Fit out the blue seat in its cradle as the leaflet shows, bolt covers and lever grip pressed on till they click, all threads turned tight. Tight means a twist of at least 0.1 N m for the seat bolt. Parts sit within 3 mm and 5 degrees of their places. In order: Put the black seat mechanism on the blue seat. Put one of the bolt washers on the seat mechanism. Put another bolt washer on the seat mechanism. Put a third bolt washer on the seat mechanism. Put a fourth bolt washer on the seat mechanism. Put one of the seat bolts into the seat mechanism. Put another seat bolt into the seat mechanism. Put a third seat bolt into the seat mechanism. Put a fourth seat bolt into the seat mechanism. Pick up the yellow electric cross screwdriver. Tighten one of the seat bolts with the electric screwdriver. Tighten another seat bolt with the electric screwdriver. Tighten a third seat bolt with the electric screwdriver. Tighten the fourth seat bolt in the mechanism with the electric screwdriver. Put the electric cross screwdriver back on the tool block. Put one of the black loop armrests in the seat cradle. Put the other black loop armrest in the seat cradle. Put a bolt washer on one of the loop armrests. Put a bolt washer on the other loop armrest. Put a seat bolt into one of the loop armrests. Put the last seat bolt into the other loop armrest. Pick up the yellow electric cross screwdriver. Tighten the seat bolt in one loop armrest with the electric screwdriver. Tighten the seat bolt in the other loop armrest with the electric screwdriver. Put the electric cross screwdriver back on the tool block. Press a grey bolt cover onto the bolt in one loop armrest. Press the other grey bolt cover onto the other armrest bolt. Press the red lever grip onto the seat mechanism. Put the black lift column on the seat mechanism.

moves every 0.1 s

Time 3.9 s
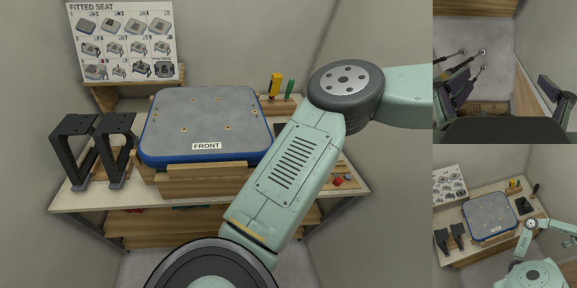C548 R620580258500600500600500507119e550541310 E496547

R494507527
R492510538
R490512548
R489513553
R488514555
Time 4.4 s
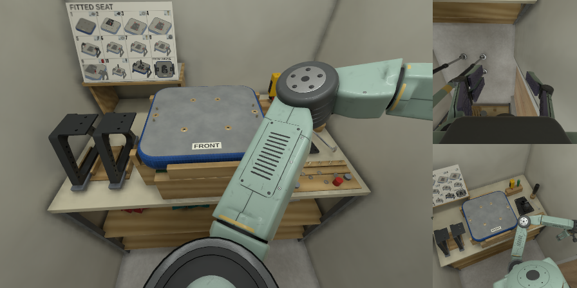C548 R616584277500600500600500507080e539546319 E496547

R488515555
R488515555
R488515554
R489515553
R489516554
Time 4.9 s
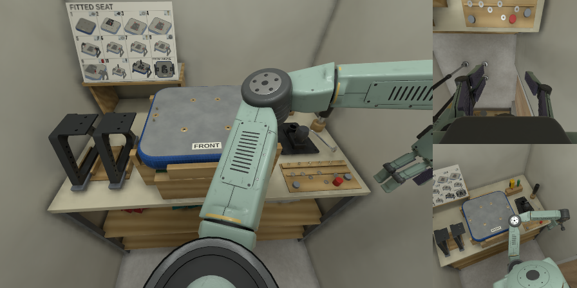C548 R611591303500600500600500507080e525552328 E496547

R489516554
R488516553
R488516554e481499504
R488516555e484498503
R489515553e488503503
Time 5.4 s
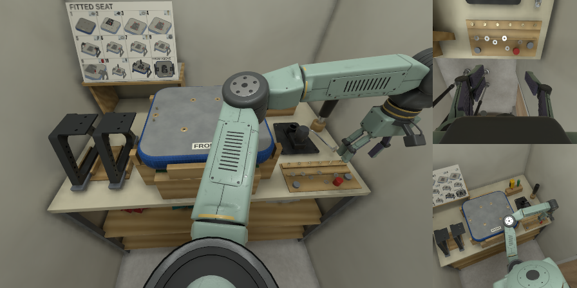C548 R604600333500600500600500507080e516555331 E496547

R489516553
R489517553
R489517553501501500500
R489517553
R489517553
